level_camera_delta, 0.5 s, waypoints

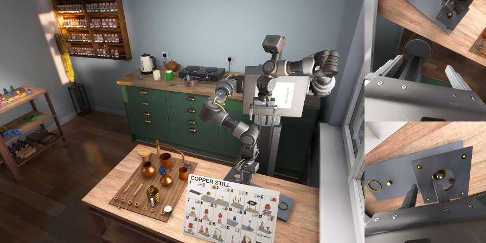R 284 964 976, 0 100 0, -82 0 58, 41. L 398 693 1157, 0 100 0, -97 0 25, 110. Base. Camera 1079, -4 51 86, 100 7 0

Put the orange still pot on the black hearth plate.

R430460520499499500525 L500499500 B500500501
